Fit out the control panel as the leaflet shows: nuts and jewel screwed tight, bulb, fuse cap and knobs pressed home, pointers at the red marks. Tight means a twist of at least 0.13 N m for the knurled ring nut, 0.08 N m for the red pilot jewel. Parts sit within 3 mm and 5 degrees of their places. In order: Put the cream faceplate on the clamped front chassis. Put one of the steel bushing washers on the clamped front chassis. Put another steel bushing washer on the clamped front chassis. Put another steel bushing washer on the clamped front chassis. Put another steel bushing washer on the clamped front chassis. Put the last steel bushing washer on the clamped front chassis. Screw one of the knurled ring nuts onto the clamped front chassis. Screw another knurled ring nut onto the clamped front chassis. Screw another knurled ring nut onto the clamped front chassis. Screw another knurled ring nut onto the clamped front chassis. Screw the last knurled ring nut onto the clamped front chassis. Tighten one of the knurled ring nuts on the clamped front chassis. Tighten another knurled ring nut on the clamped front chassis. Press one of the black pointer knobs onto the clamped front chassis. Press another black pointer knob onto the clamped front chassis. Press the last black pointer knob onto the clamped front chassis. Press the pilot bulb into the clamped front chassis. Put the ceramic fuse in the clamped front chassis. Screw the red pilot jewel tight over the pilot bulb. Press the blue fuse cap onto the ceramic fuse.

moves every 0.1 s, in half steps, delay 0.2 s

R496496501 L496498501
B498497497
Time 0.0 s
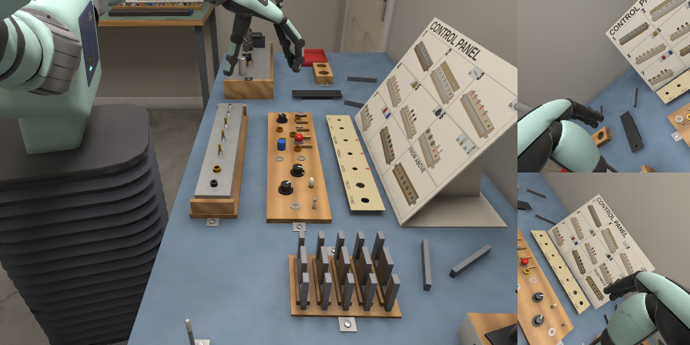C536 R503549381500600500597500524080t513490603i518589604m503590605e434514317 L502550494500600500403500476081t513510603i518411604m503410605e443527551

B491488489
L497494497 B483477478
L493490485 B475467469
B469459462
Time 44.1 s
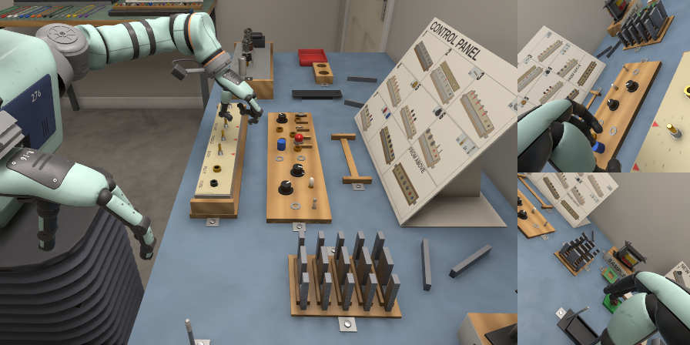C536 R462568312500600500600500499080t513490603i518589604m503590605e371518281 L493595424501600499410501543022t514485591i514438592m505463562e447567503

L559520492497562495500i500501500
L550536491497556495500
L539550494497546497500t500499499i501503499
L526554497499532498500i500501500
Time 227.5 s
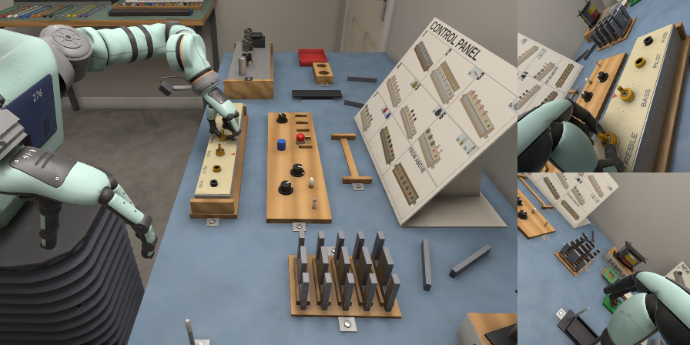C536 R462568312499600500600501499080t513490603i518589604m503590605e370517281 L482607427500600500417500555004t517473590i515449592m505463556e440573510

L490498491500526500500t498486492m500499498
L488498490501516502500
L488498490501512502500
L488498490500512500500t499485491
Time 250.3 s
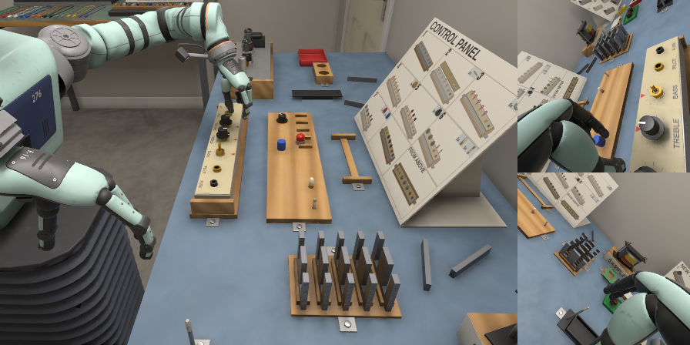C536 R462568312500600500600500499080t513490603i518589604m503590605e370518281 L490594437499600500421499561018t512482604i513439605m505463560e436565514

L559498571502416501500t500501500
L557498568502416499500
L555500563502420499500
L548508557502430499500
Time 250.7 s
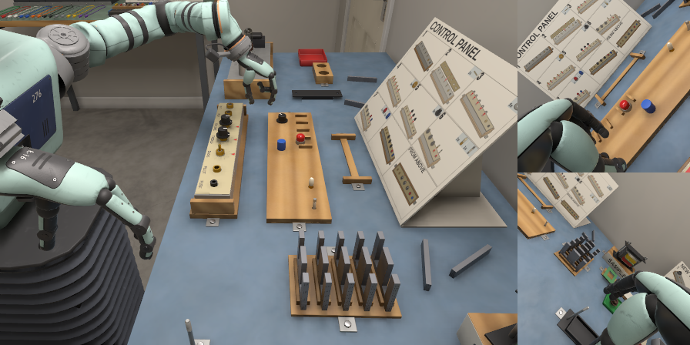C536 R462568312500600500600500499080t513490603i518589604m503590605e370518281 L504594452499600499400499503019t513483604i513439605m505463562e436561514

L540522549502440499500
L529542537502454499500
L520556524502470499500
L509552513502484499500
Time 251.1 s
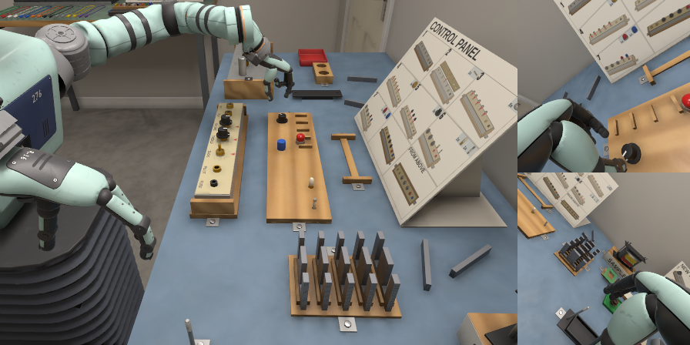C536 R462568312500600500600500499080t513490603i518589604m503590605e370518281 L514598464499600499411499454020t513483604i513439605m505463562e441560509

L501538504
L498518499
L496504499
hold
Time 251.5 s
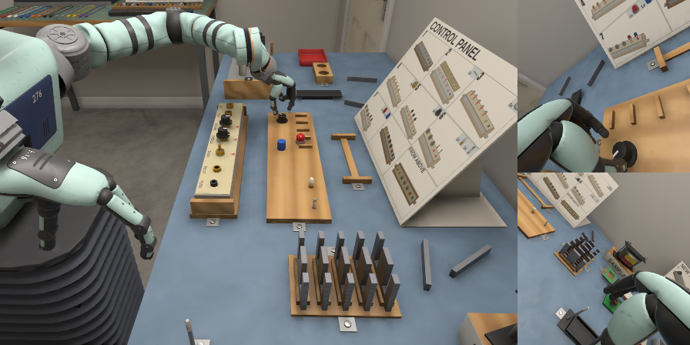C536 R462568312500600500600500499080t513490603i518589604m503590605e370518281 L516609467499600500417500445020t513483604i513439605m505463562e444564508

hold
L498508499t500498500i500502500
L498520499t500495500i500504500
L498518499i500504500
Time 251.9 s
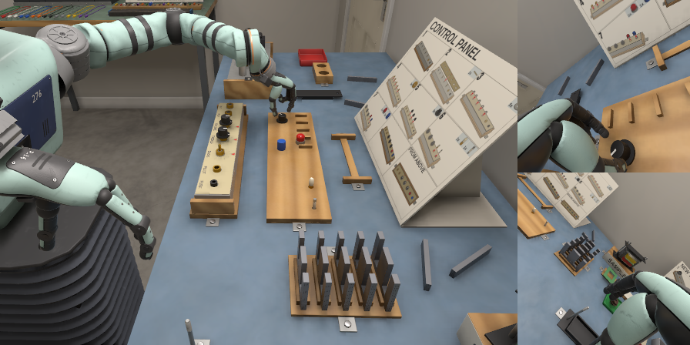C536 R462568312500600500600500499080t513490603i518589604m503590605e370518281 L516609467500600500417500445020t513483604i513439605m505463562e443565508

L498510499t500496500i500504500
Lt500497500i500504500
Lt500497500i500504500
Lt500496500i500504500
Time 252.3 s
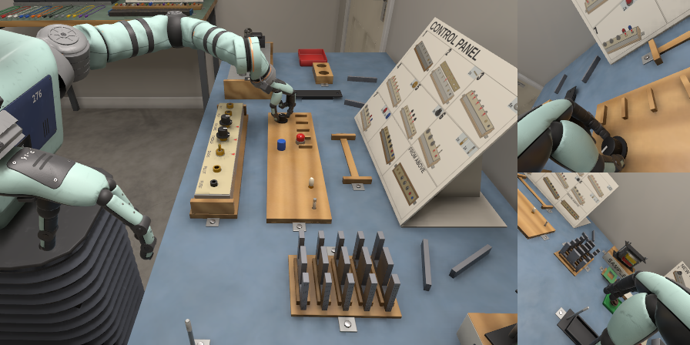C536 R462568312499600500600501499080t513490603i518589604m503590605e370518281 L516613467500600500417500445012t513478604i513443605m506463562e444567507

L498494501i500505500
L498480501t500498499i500503499
L498462499498502499500t500494498i501507498m500500498
L494442492498508499500t501490497i502510497m500500497
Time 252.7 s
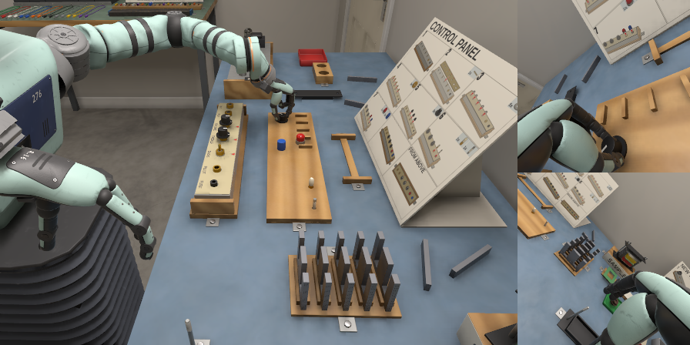C536 R462568312499600500600501499080t513490603i518589604m503590605e370518281 L516612467500600500417500445009t513476605i513446606m506463562e444567507

L488428484500518500500
L480434474500532500500t500490497i501510497m500500497
L473448463500544500500i501510497
L466472453500556500500m500500497
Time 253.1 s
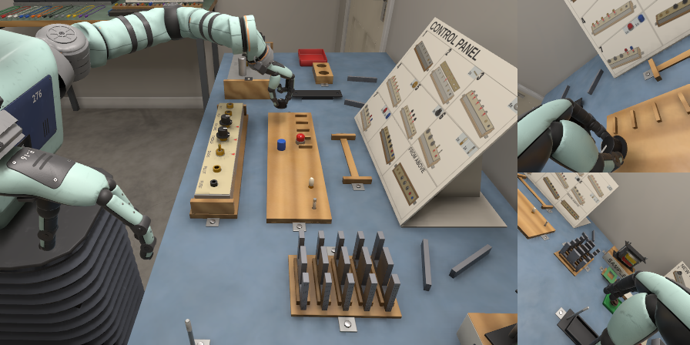C536 R462568312499600500600501499080t513490603i518589604m503590605e370518281 L515600464500600500411500454008t513475604i513447605m506463559e443562508

L462490445500566500500t500490498
L458496436500574500500
L453498431499580502500m500500498
L450498428498586501500
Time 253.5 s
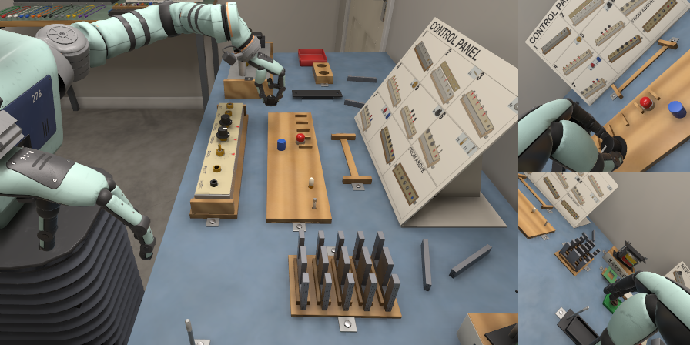C536 R462568312499600500600501499080t513490603i518589604m503590605e370518281 L507595453500600500400500498008t513475604i513447605m506463556e439561511

L449498425498588501500
L451498426498588499500m500500498e517536484
L451500426498588501500e528540475
L452500428499584502500
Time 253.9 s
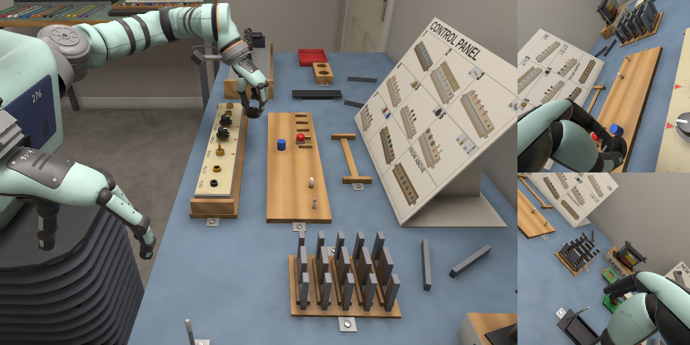C536 R462568312499600500600501499080t513490603i518589604m503590605e370518281 L496595436500600501419500559007t513475604i513447605m506463555e439565512

L455498431499580502500
L457496438498572501500
L462498445498564501500
L469498456500552500500
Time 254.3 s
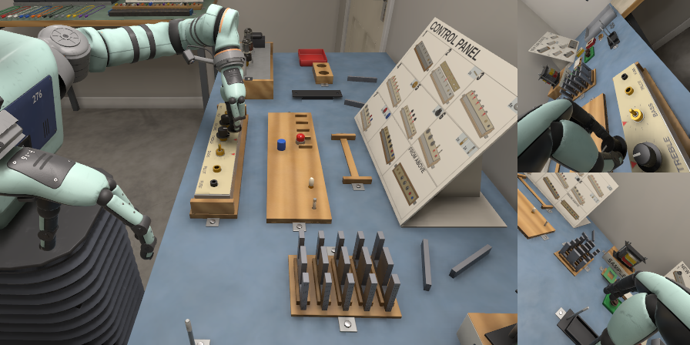C536 R462568312499600500600501499080t513490603i518589604m503590605e370518281 L487595421500600500470500595007t513475604i513447605m506463553e446571505

L476498466500540500500
L483500479499524502500
L490504491499512502500
hold
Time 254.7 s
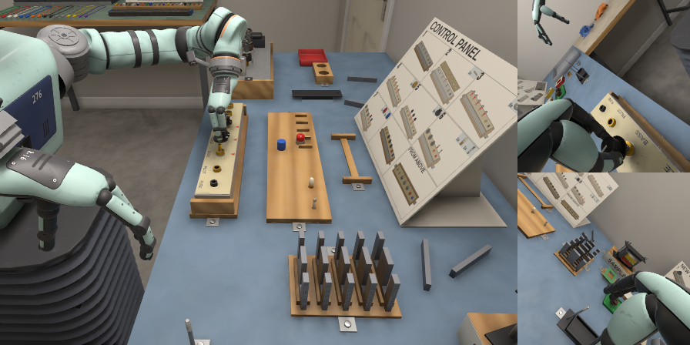C536 R462568311500600500600500499080t513490603i518589604m503590605e370518281 L481595412500600500506500600007t513475604i513447605m506463553e452574496

L498500501
hold
hold
L498500499497512497500
L498504499495524496500
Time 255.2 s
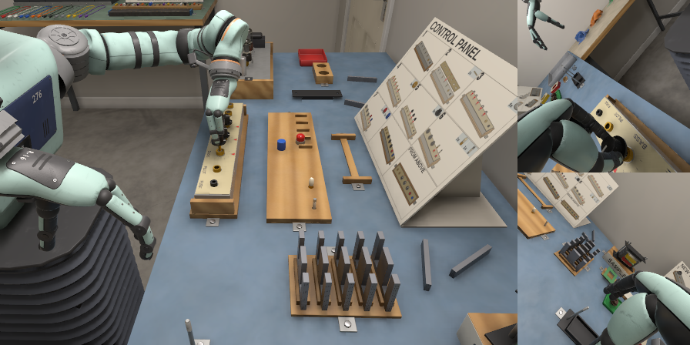C536 R462568312500600500600500499080t513490603i518589604m503590605e370518281 L480596411500600500509500600007t513475604i513447605m506463553e453575495

L500504500496516499500
L500504500
L498508501
L498510501
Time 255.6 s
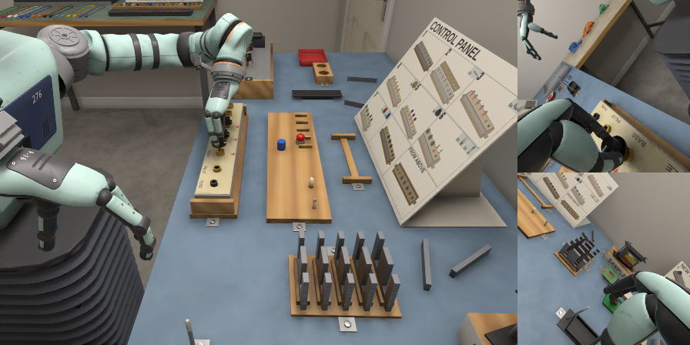C536 R462568312499600500600501499080t513490603i518589604m503590605e370518281 L480597411501600497520502598007t513475604i513447605m506463553e453577494

L498508501
L498506501
hold
hold
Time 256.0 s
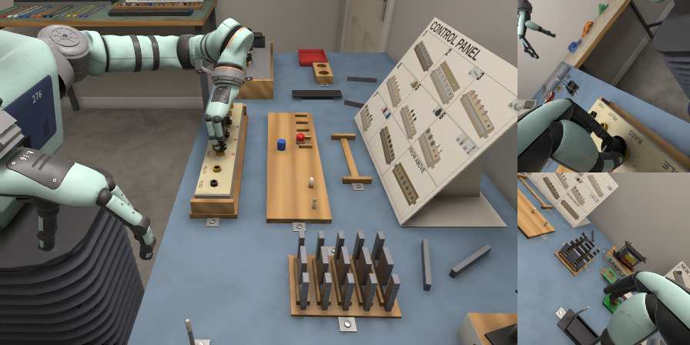C536 R462568312500600500600500499080t513490603i518589604m503590605e370518281 L480599411501600497520502598007t513475604i513447605m506463553e453579494

hold
Lt500492498i501509498m500499499
L498498501500502500500t500493498i501508498
L498500501i501507498
L498502501t500494498
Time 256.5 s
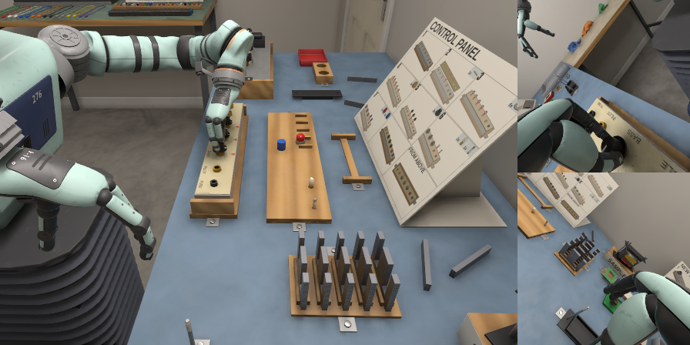C536 R462568312500600500600501499080t513490603i518589604m503590605e370518281 L480600411501600497520502598008t513475604i513447605m506462553e453579494

L498506501m500500501
L498512501i501506498
L499516502t500494499
L499518502500500500500m500501501
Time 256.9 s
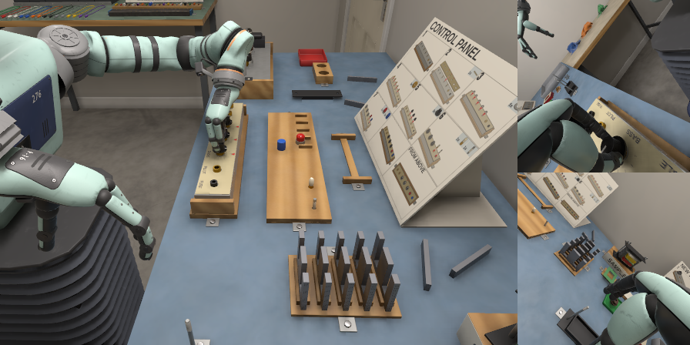C536 R461568311500600500600500499080t513490603i518589604m503590605e370518281 L480600411501600497521503598008t513475604i513447605m506462553e453579494

Lt501495499
L500518500
Lm500500501
hold
hold
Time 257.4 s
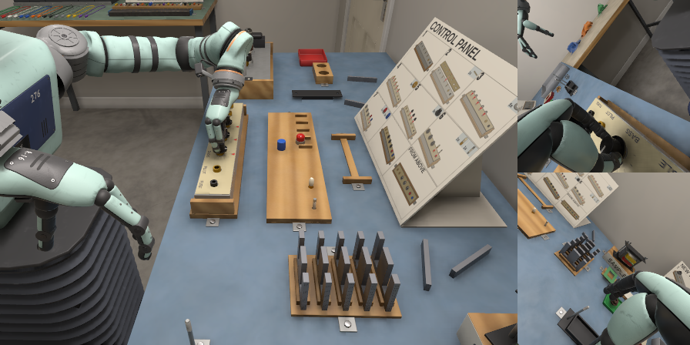C536 R461568312500600500600500499080t513490603i518589604m503590605e371518281 L480601411501600497521503598008t513476604i513447605m506463554e453580494

L499508502t500497500i500503500
L499498502t500499500i500499500
L498494501t500501500
L498490499
L502478499500498500500i500501500m500500499
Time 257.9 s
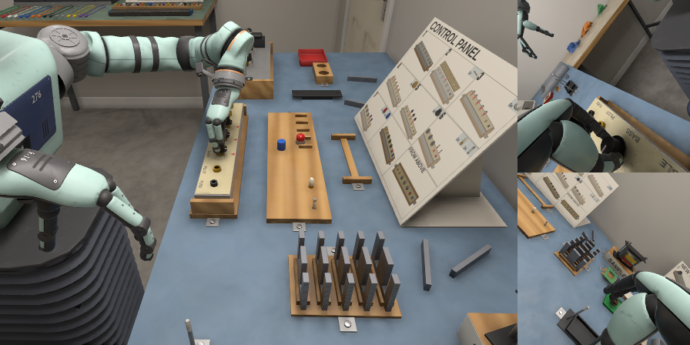C536 R462568311499600500600501499080t513490603i518589604m503590605e371518281 L480601411501600497521502598009t513476604i513446605m506463554e453580494

L514468496500496500500t500499500
L544470485500490500500
L576478476500484500500i500499500m500500502
L603488467502478501500t500501500i500498500m500500504
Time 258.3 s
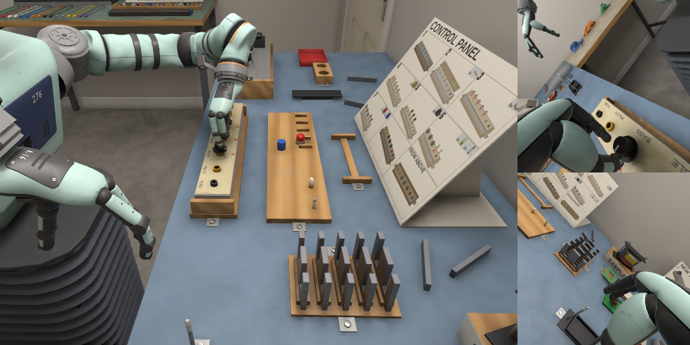C536 R461568312500600500600500499080t513490603i518589604m503590605e370518281 L483596410501600497518503598010t513477604i513446605m506463554e454577493

L621496462502474499500
L624504460502472499500m500502504
L617510461501472498500m499502504
L598532470501476496500
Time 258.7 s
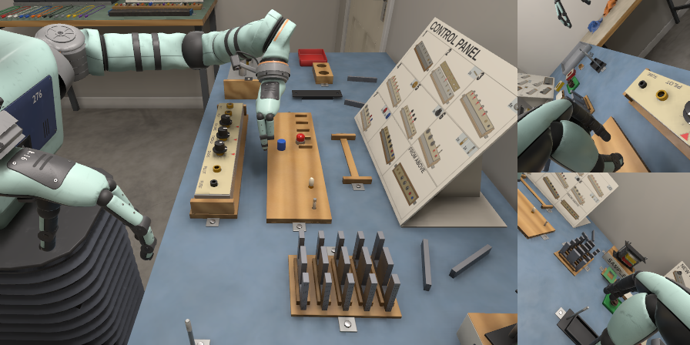C536 R462568312499600500600501499080t513490603i518589604m503590605e370518281 L508594402499600499501501600011t513477604i513444605m506463557e462573479

L573552479501482496500
L541554489501490496500t500501501m500499501
L513544498
L501524502m500499501
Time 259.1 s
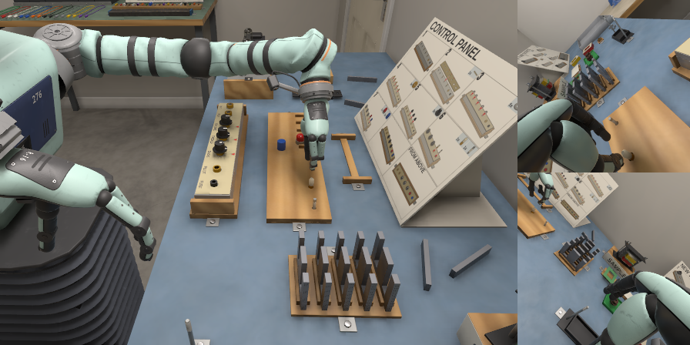C536 R462568311500600500600500499080t513490603i518589604m503590605e370518281 L527603396498600499487500599010t513477604i513444605m505465561e466571458

Lm500499501
Lm500499501
hold
L496500501t500496500i500502500
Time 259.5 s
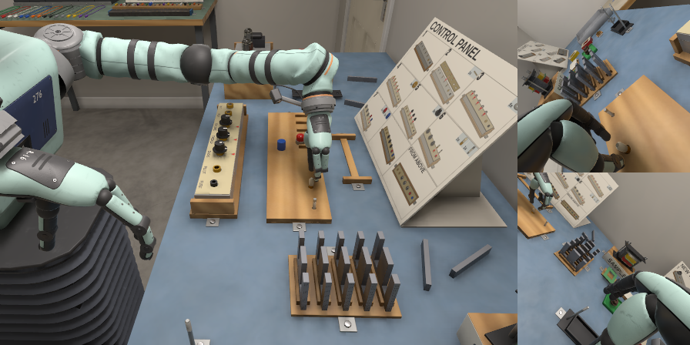C536 R462568312500600500600500499080t513490603i518589604m503590605e370518281 L528608395500600500486500599012t513478605i513444605m505464561e466574456

L494510498t500494500i500504500
L491518495t500494500i500504500
L492516498t500494500i500504500
L496510501t500495500i500504500
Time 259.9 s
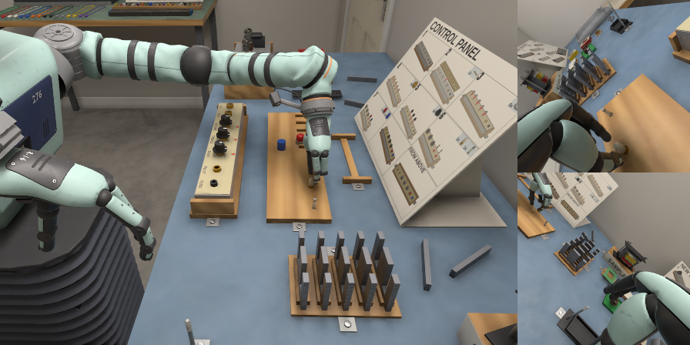C536 R462568311500600500600500499080t513490603i518589604m503590605e370518281 L528610395500600500486500599007t513474605i513446605m505463562e466575456

Lt500495500i501504500
Lt500494500i501505500
Lt500497499i500503499
Lt500495497i500505498m500500498
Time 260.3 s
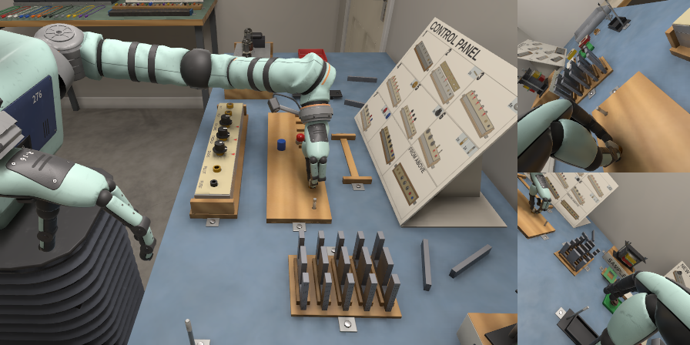C536 R462568311500600500600500499080t513490603i518589604m503590605e370518281 L527612394500600500486500599000t513469605i513450606m505463562e465576456

Lt501495497m500500497
Lt501492498i501507499
Lm500500497
L497494503i501507498
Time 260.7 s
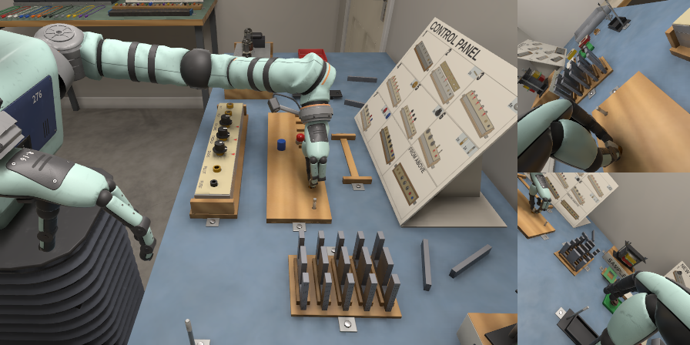C536 R462568311499600500600501499080t513490603i518589604m503590605e370518281 L527612394500600500486500599000t513469604i513450605m505463560e465576456

L497494503
Lm500500498
L498496501
hold
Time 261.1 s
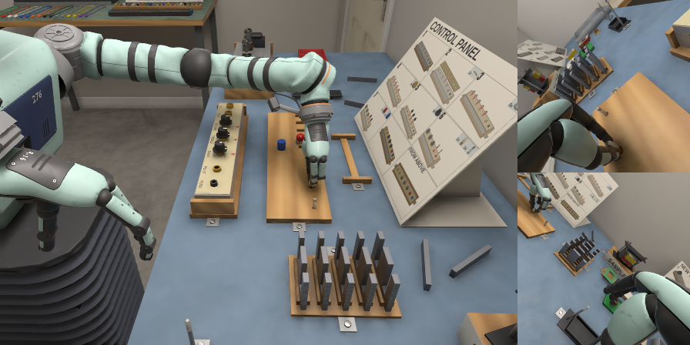C536 R462568311500600500600500499080t513490603i518589604m503590605e370518281 L527612394500600500486500599000t513469605i513451606m505463558e465576456

L498494501
L495478503
L491460502
L470442502
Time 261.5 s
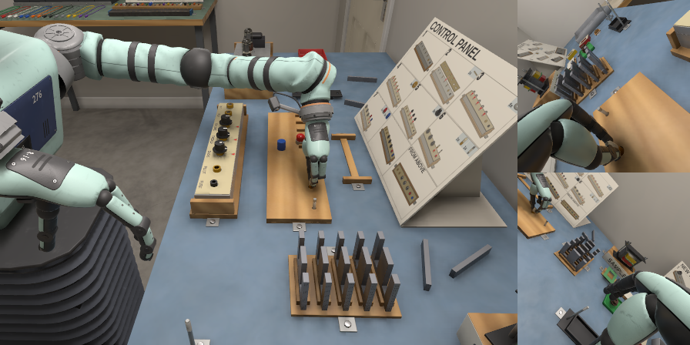C536 R462568311499600500600501499080t513490603i518589604m503590605e370518281 L527611394500600500486500599000t513469605i513451606m505463556e465576456

L445432505
L415442507500500500500
L390462506
L377480507
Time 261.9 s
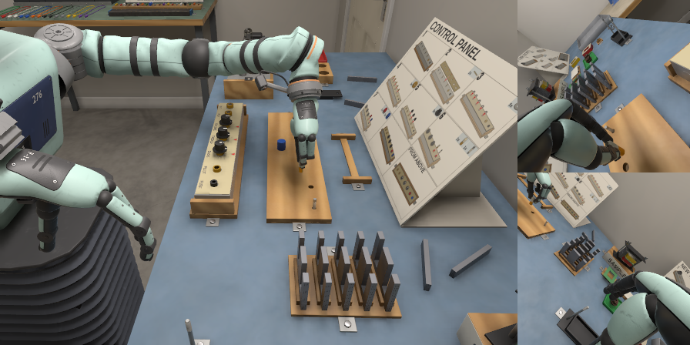C536 R462568311499600500600501499080t513490603i518589604m503590605e370518281 L519598395501600500485500599000t513469605i513451606m505463556e465573463

L373494507
L382498506
L399500504
L430506503
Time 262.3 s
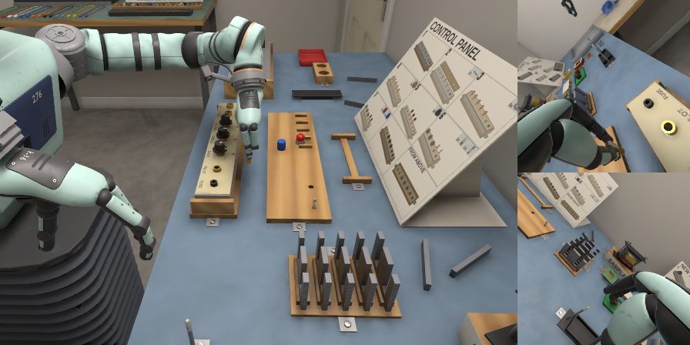C536 R462568312499600500600501499080t513490603i518589604m503590605e370518281 L493595396502600500485500599000t513469605i513451606m505463556e461573480

L462510502
L483506501
hold
L498498501
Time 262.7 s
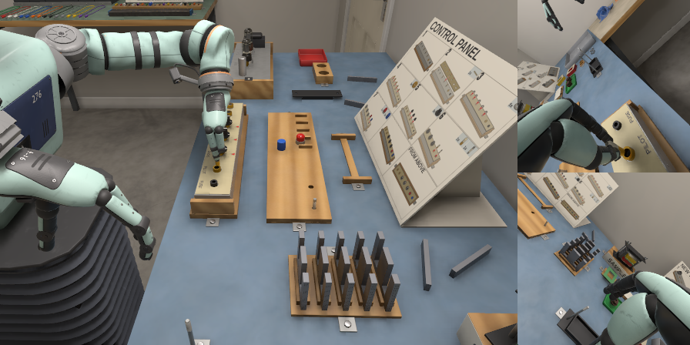C536 R462568311499600500600501499080t513490603i518589604m503590605e370518281 L480597396501600500485500599000t513469605i513451606m505463556e458573486

hold
L498498501498500499500
L498500506489500501500
L497502510481500501500
L498504508
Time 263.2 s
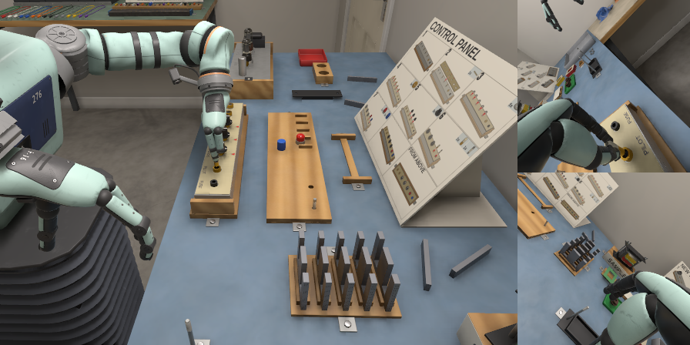C536 R462568311500600500600500499080t513490603i518589604m503590605e370518281 L480597396500600499485501599000t513469605i513451606m505463556e458574487

L499504504496500499500
L498502499
L498502499
hold
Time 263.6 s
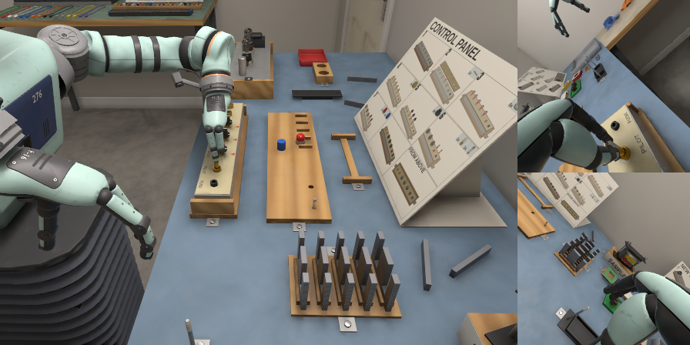C536 R462568312500600500600500499080t513490603i518589604m503590605e370518281 L480598397500600491485509599000t513469605i513451606m505463556e456579490

hold
L498498501
hold
L498498501
L498502501
L498506499
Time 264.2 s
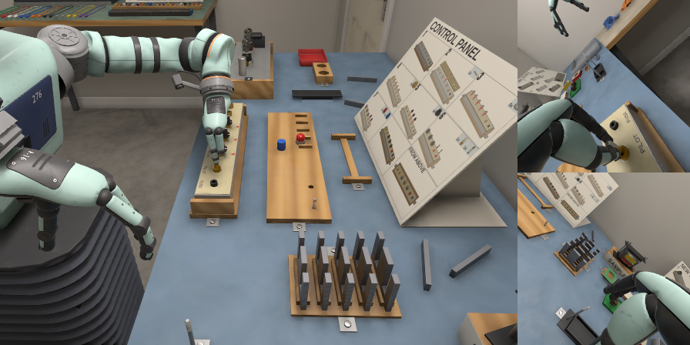C536 R462568312499600500600501499080t513490603i518589604m503590605e370518281 L480599397500600491485509599000t513469605i513451606m505463556e456579490

L500508500
L499510502
L498510501
L498508499
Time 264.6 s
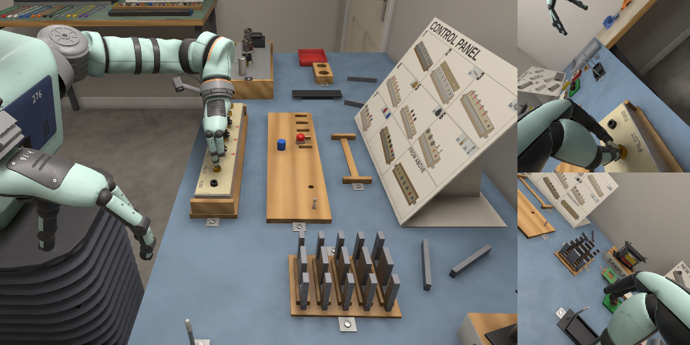C536 R462568312500600500600501499080t513490603i518589604m503590605e370518281 L480601397500600491485509599000t513469605i513451606m505463556e455580490

L498504499
hold
hold
L498500499t502494498i501505498
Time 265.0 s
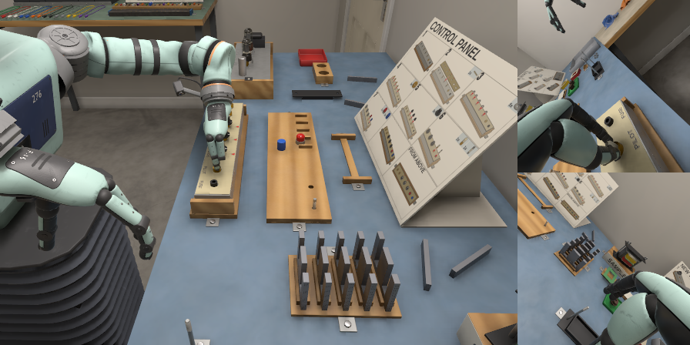C536 R461568312500600500600500499080t513490603i518589604m503590605e370518281 L480603397500600491486509599000t513469605i513451606m505463556e455581490

L498498499t500498500i500502500
L498496499t500501500i500499500
L498492501t500501500i500499500
L498484501510500501500t500502500i500498500
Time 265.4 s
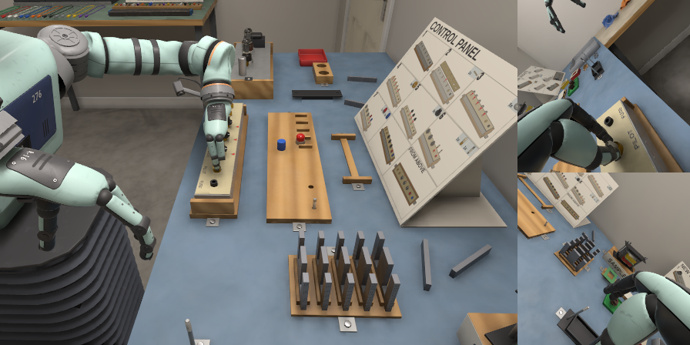C536 R462568312499600500600501499080t513490603i518589604m503590605e371518281 L480602397500600491486509599000t513469605i513450606m505463556e455581490

L496480499519500499500t500502500i500497500
L497480497513500499500t500506500i499495500m500500501
L496482499t500505499i499497499m500501503
Lt500503499
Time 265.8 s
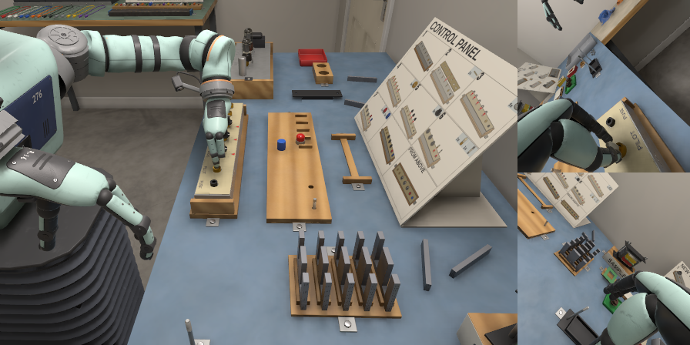C536 R462568312499600500600501499080t513490603i518589604m503590605e370518281 L480600397500600498485502599003t513471605i513448606m505463556e457576488

L499494504m500501503
Li500501500m500500502
Lm500500502
Lt500497500m500499503
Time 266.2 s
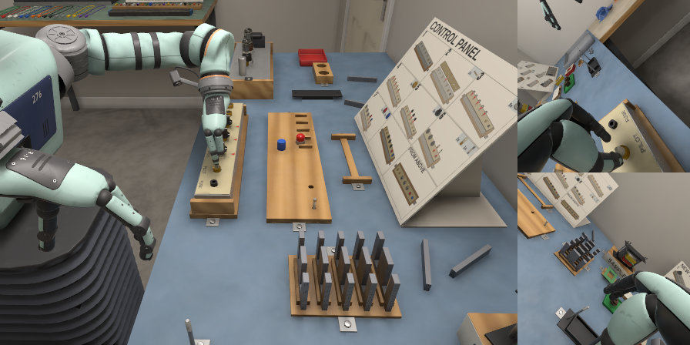C536 R462568311499600500600501499080t513490603i518589604m503590605e370518281 L480598397500600500485500599008t513476605i513446605m505464559e458574487

L498496499t500495500i500504500m500499502
hold
L498496501t500495500i500504500
Lt500496500i501504500
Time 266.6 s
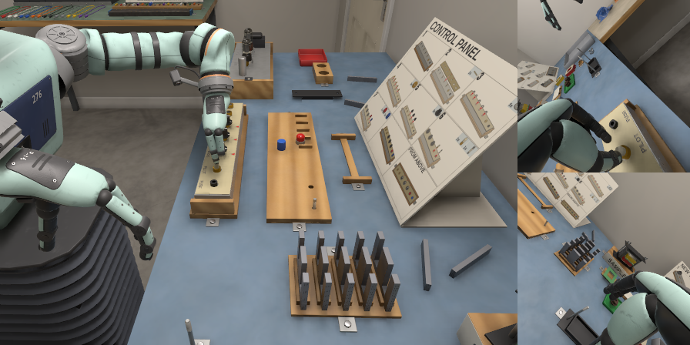C536 R462568311500600500600500499080t513490603i518589604m503590605e370518281 L480598397500600500486500599004t513472604i513448605m505464562e458574487

L498498501t500496500i501504500
L498502501t500496500i501504500
L498504501t500496500i500504500
L498506501t500496500i500504500
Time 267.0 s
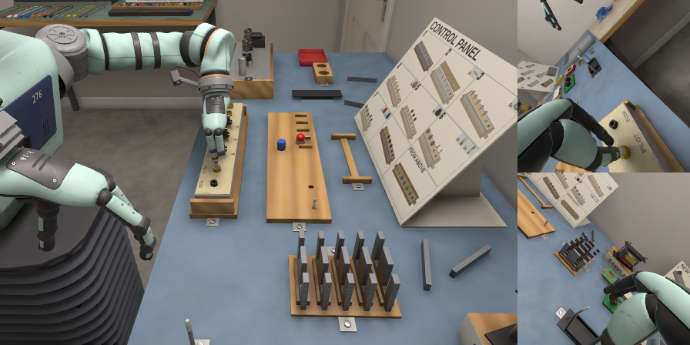C536 R462568311500600500600500499080t513490603i518589604m503590605e370518281 L480598397500600500485500599000t513468605i514452605m505463562e458574487

L498508501t500499500
L498510501t500494498i501505498m500500499
L499512502t500494498i501506498m500500497
L499514502
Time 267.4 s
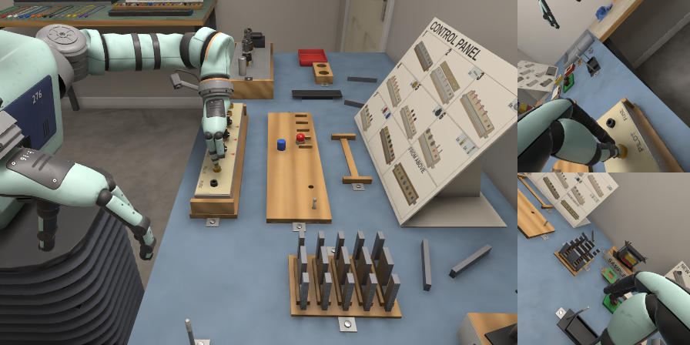C536 R462568311500600500600500499080t513490603i518589604m503590605e370518281 L480600397500600499485501599000t513465605i514456606m505463562e458575487

Lm500500497
L499512502m500500497
hold
hold
